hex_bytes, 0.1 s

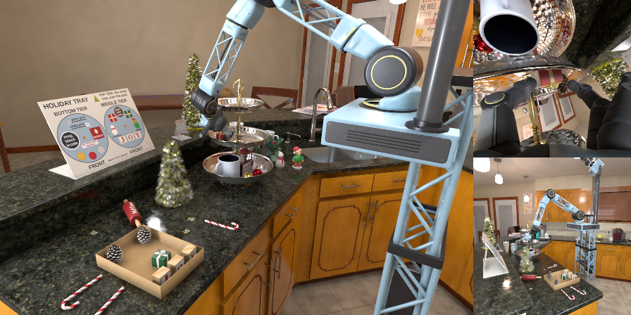R -69 423 1460, 20 67 72, -81 -29 50, 59, tips 0 -42 176, 30 124 157, 0 40 178, -30 125 157. Base. Camera 681, 1 35 94, 100 -1 0

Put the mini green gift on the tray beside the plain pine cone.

7F77F277A7FC7A28049A0800800800800800800800800800800800800800800800
